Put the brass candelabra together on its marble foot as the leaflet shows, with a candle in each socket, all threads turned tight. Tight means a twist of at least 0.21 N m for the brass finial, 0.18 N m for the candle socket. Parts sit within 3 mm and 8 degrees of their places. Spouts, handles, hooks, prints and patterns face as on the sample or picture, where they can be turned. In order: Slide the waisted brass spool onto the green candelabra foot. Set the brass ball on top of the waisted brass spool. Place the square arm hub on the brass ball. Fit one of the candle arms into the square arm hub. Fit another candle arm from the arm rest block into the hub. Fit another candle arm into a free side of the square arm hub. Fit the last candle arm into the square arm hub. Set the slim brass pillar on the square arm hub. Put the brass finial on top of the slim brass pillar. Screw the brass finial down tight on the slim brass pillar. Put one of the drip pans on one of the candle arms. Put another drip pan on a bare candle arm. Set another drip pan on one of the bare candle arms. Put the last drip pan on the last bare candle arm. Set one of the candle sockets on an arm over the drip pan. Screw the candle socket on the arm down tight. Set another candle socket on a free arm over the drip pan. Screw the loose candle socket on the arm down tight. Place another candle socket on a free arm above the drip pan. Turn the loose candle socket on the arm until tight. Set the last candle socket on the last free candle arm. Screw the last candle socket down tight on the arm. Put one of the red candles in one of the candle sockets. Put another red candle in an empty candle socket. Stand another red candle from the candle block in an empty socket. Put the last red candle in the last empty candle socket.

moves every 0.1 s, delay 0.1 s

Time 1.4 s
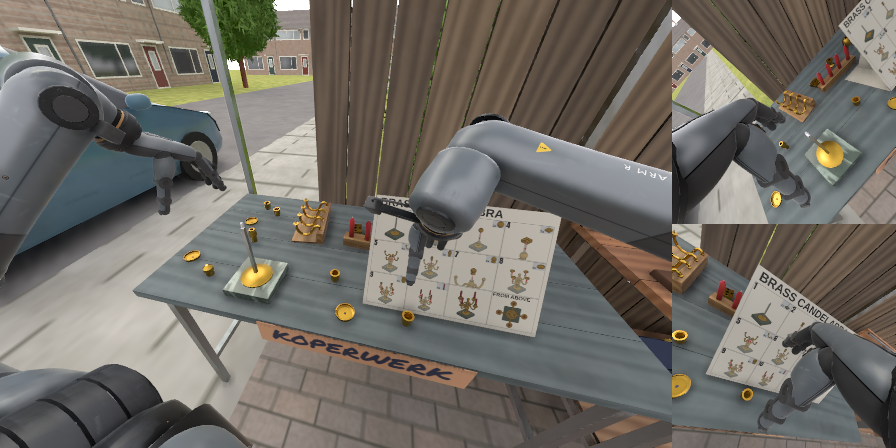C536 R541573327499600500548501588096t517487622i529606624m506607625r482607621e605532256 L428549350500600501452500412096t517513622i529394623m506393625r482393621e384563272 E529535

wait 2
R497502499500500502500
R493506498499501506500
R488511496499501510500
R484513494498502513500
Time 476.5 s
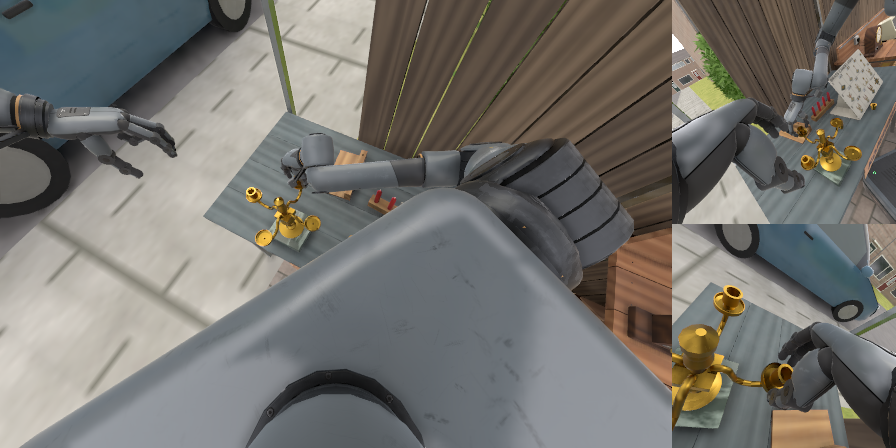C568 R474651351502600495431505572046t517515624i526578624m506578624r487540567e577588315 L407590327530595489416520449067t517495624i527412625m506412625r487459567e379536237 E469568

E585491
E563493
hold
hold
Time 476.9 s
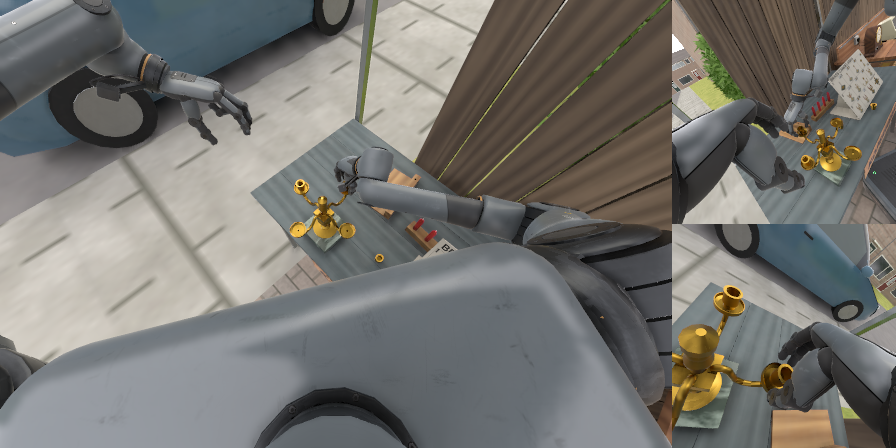C566 R512651353500600495458505591046t517515624i526578624m506578624r487540567e598589285 L442590351524595480404520478067t517495624i527412625m506412625r487459567e386537275 E487566

hold
hold
hold
hold
R500490500
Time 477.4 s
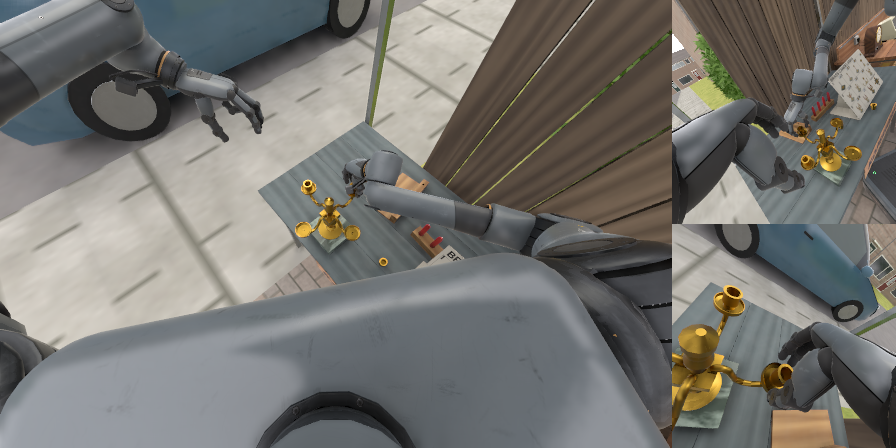C566 R516651353500600495461505592046t517515624i526578624m506578624r487540567e600589282 L445591353524595479404520481067t517495624i527412625m506412625r487459567e387537278 E489566

R500479500
R503473495500503500500
R507473487500506500500
R515481473501510500500e517493482
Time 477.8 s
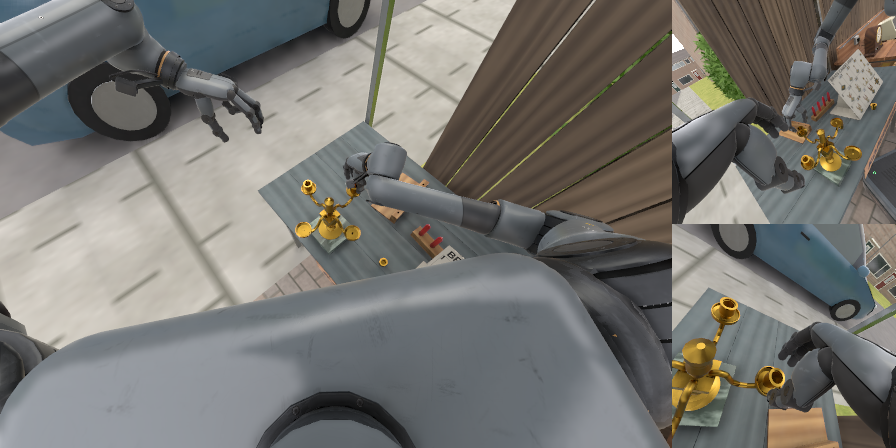C566 R517642351500600495463504593046t517515624i526578624m506578624r487540567e602587282 L445591353524595479404520481067t517495624i527412625m506412625r487459567e387537278 E489566

R522492460501513500500
R526502453501513500500
R526508452501512499500
R525514453501512499500
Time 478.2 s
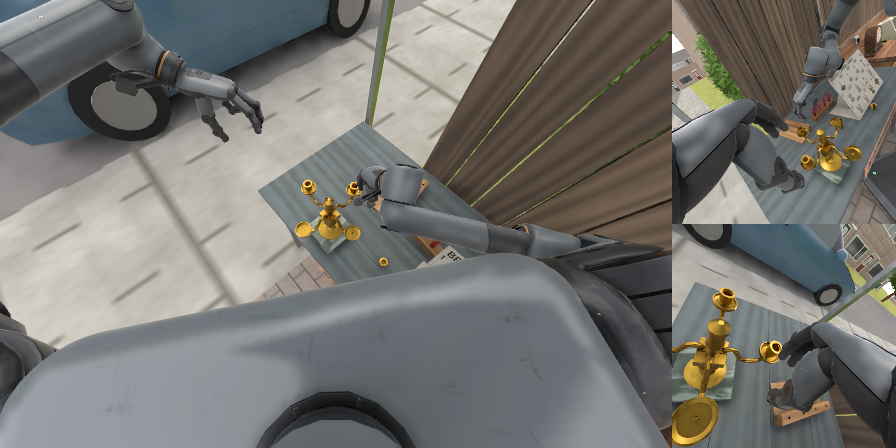C566 R526640335499600497480503598046t517515624i526578624m506578624r487540567e609585270 L445590353524595479404520481067t517495624i527412625m506412625r487459567e387537278 E489566

R524519455500512499500e513493459
R522525458500511500500e510492462
R521529461501510500500e505495463
R520535464501510499500e501499466
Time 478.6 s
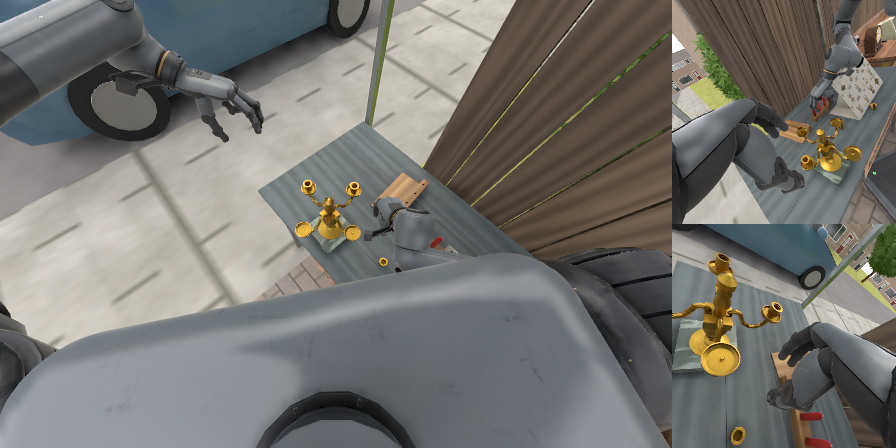C566 R536648316499600498498502600046t517515624i526578624m506578624r487540567e615582252 L445590353524595479404520481067t517495624i527412625m506412625r487459567e387537278 E489566

R517540468500509499500e496503472
R513545474500508500500e492508478
R510548480500506500500e489512483
R507548487500505500500e486515489
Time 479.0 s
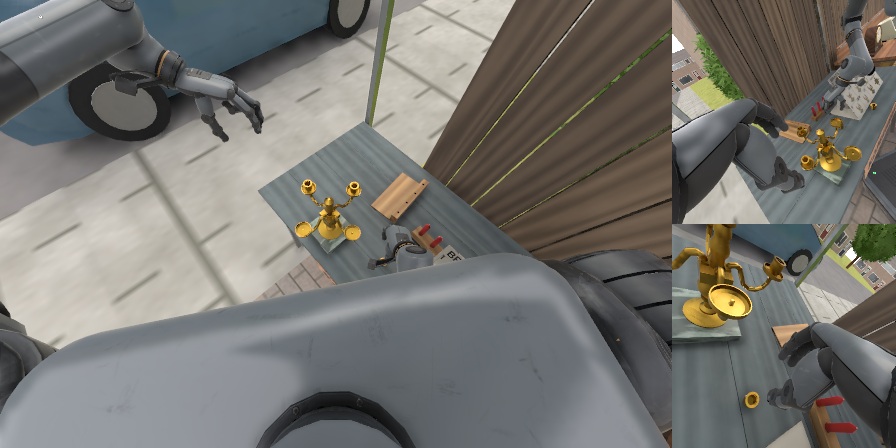C566 R542666304499600499511501599046t517515624i526578624m506578624r487540567e614583240 L445590353524595479404520481067t517495624i527412625m506412625r487459567e387537278 E489566

R505544492500504500500e485516494
R502533496e488514498
R501521498500501500500e492510500
R500509500
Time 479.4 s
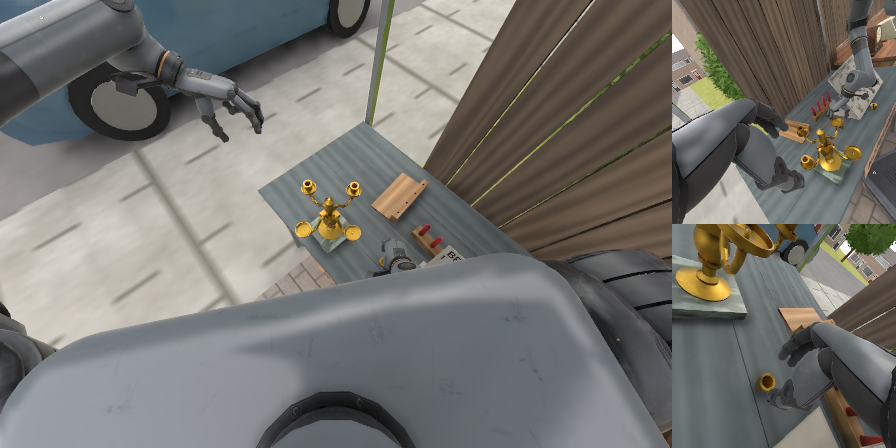C566 R544683300500600500515501599046t517515624i526578624m506578624r487540567e608589237 L445590353524595479404520481067t517495624i527412625m506412625r487459567e387537278 E489566

hold
hold
R500500500
R500501500
R500507500500501500500
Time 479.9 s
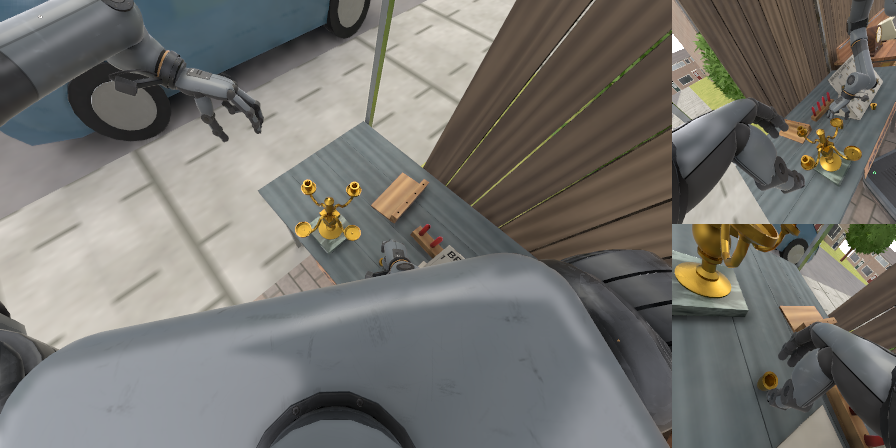C566 R544684300500600499516501599046t517515624i526578624m506578624r487540567e607590237 L445590353524595479404520481067t517495624i527412625m506412625r487459567e387537278 E489566

R499513500
R499518499
R500519499
R500518499
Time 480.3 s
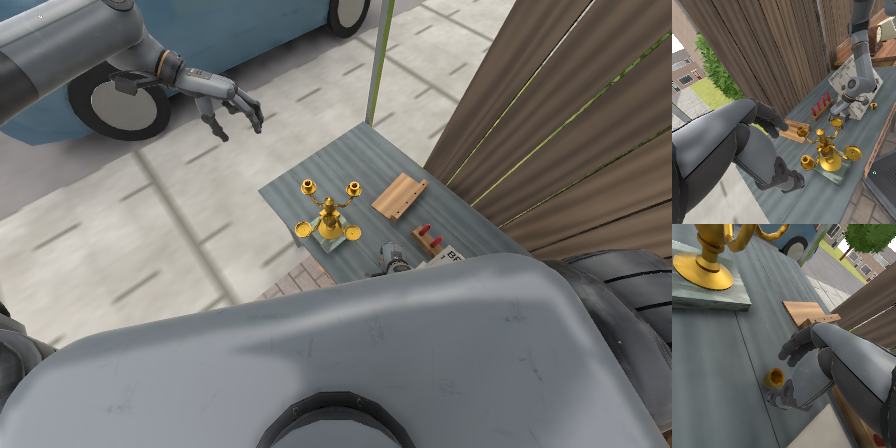C566 R544690300500600499516501599046t517515624i526578624m506578624r487540567e605593237 L445590353524595479404520481067t517495624i527412625m506412625r487459567e387537278 E489566

R500515500
R500509500
hold
hold
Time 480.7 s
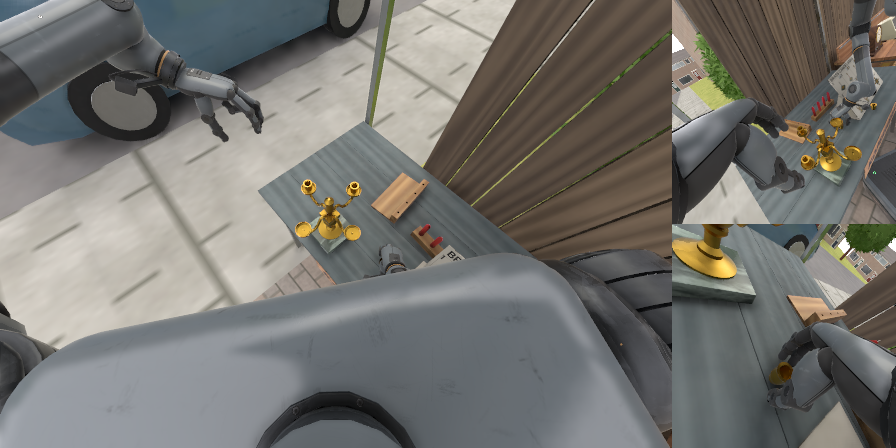C566 R544695300500600499516501599046t517515624i526578624m506578624r487540567e602595237 L445590353524595479404520481067t517495624i527412625m506412625r487459567e387537278 E489566

hold
Rt500505500i500496500m500495500
hold
Rt500505500i500496500
Rt500504500i500496500m500496500
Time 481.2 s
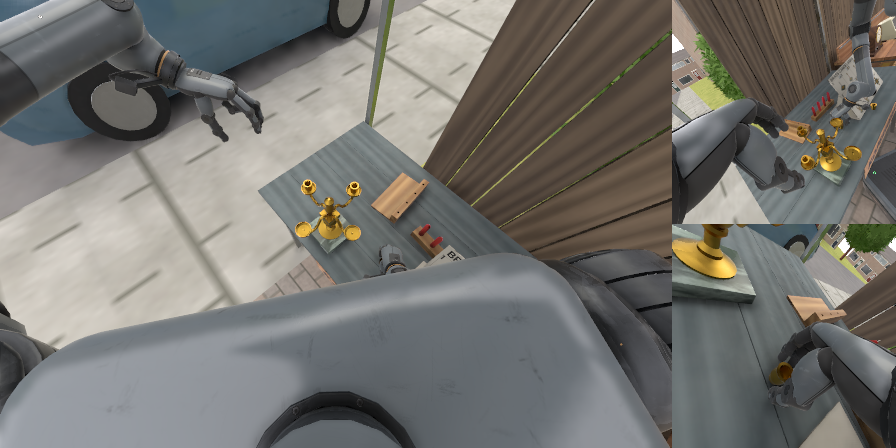C566 R544695300500600499516501599038t517520624i526574624m506574624r487540567e602595237 L445590353524595479404520481067t517495624i527412625m506412625r487459567e387537278 E489566

Rt500504500i500496500m500496500
Rt500504500i500496500m500496500
Rt500504500i500496500m500496500
Rt500504500i500497500m500496500
Rt500504500i500497500m500496500
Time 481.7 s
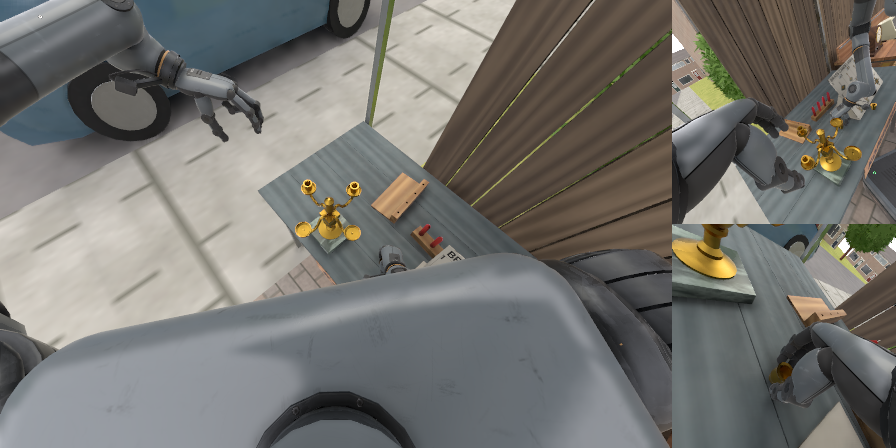C566 R544695300500600499516501599029t517524624i526569624m506569624r487540567e602595237 L445590353524595479404520481067t517495624i527412625m506412625r487459567e387537278 E489566

Rt500504500i500497500m500496500
Rt500504500i500497500m500495500
Rt500499500i500496500m500501500
Rt500503499i500501500m500499499
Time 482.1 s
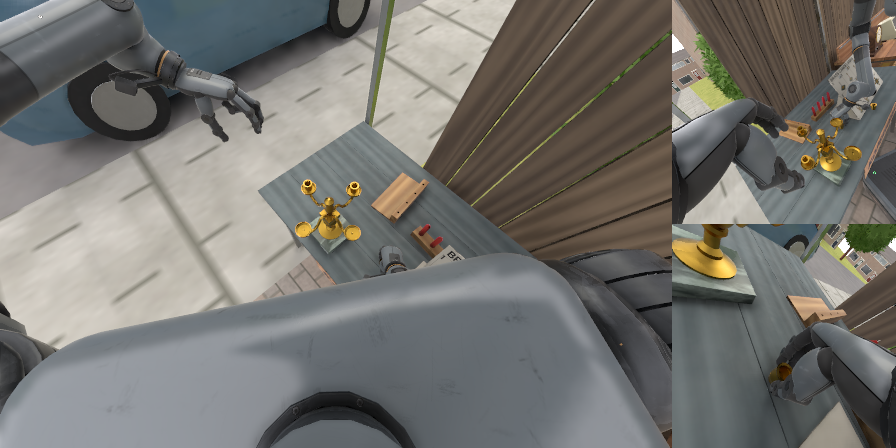C566 R544695300500600500516501599022t517527624i525566624m506565625r487540567e602595237 L445590353524595479404520481067t517495624i527412625m506412625r487459567e387537278 E489566

Rt501508498i500499500m500498499r500500498
Rt501511497i500498499m500496498r500500497
Rt501508498m500496499
Rr500500497
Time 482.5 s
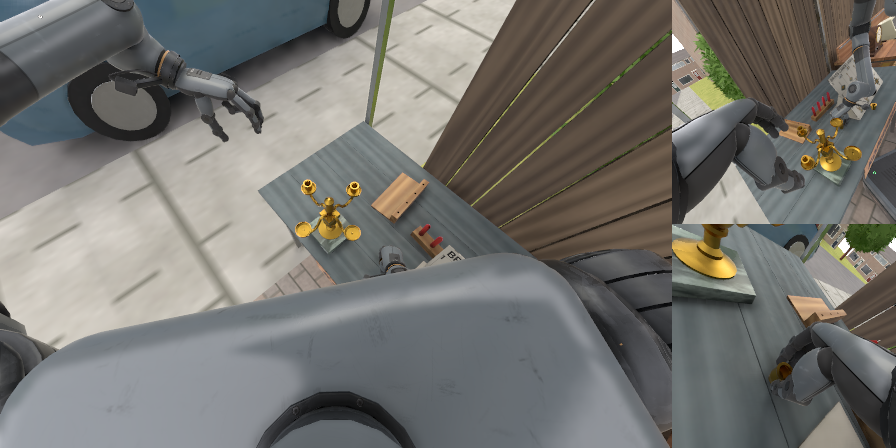C566 R544695300500600499516501599021t517529623i525567625m506565624r487540565e602595237 L445590353524595479404520481067t517495624i527412625m506412625r487459567e387537278 E489566

Ri500496499r500500497
Rt500507499r500500497
hold
Rr500500497
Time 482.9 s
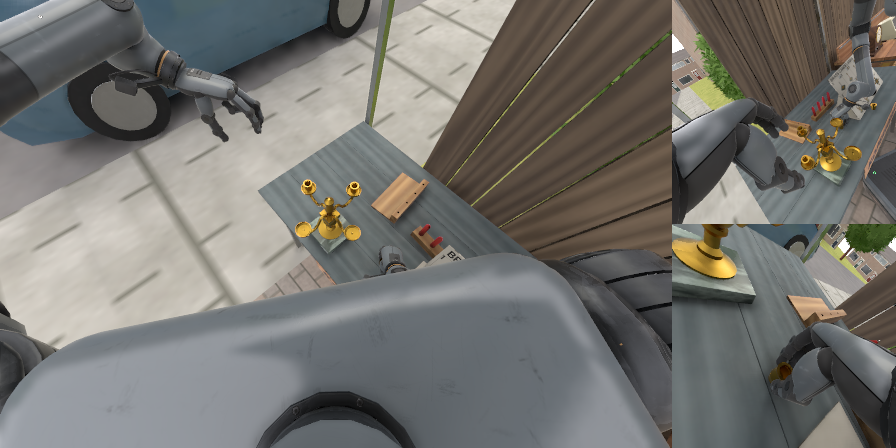C566 R544695300500600499516501599021t517529623i525566624m506565625r487540561e602595237 L445590353524595479404520481067t517495624i527412625m506412625r487459567e387537278 E489566

R498494499
R495484497500498500500e506494501
R487476492500494500500r500501498e509491501
R475471486500488500500e508492500
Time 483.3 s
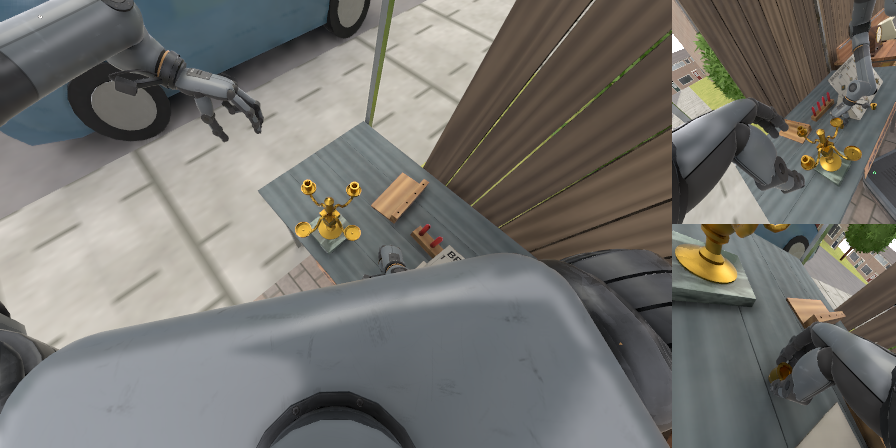C566 R543692300500600500516501599021t517529624i525566624m506565625r487540559e603594237 L445590353524595479404520481067t517495624i527412625m506412625r487459567e387537278 E489566

R466468483500484500500t501508498m500495498r500501499e506494501
R463467483500482500500t501510497i500496499r500501499e505496504
R465469485500482500500m500494498r500502499e504498507
R467472488499482500500i500495499e502499509
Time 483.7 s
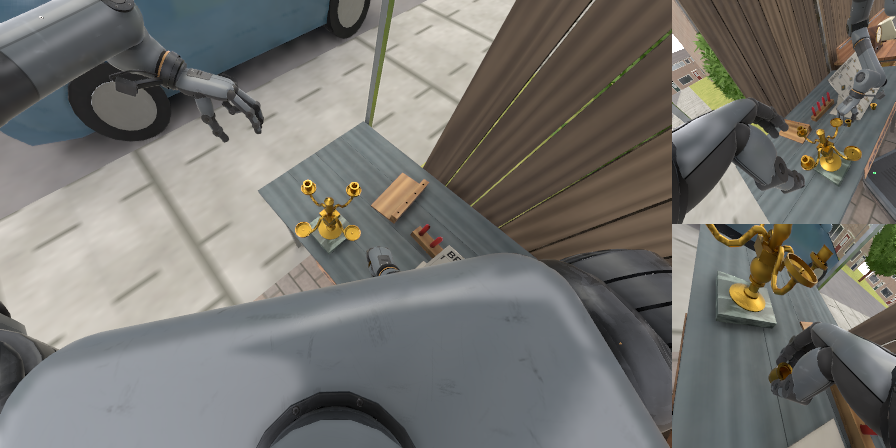C566 R530679293500600500494500600020t517529624i525566624m506565624r487541557e606591238 L445590353524595479404520481067t517495624i527412625m506412625r487459567e387537278 E489566

R468474490499482500500e501500512
R470475492500481500500
R472476494500481500500
R473478496500482500500
